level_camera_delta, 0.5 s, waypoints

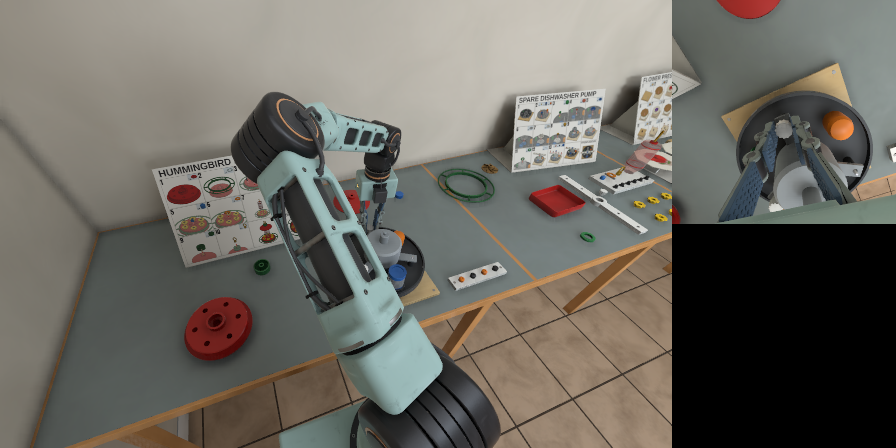R 100 610 600, -1 100 -1, 99 2 17, 23. Base. Camera 727, 0 71 70, 100 0 0

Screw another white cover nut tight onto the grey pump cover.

R501500501500487499511 B500500500
